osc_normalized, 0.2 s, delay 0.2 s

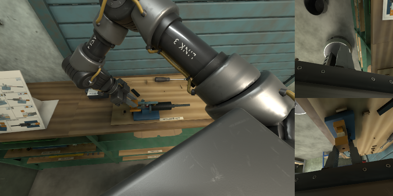R 446 -153 123, -25 -52 -82, 90 -44 0, 26. L 429 358 193, 0 0 -100, 63 -78 0, 0. Base. Head -30 52. Camera 115 -37 593, 53 -31 -79, -50 -87 0

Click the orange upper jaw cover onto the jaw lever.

[0.001, 0.003, -0.007, 0.000, 0.000, 0.000, 0.99, 0.000, 0.000, 0.000, 0.000, 0.000, 0.000, 0.99, 0.000, 0.000, 0.000, 0.000, 0.000]
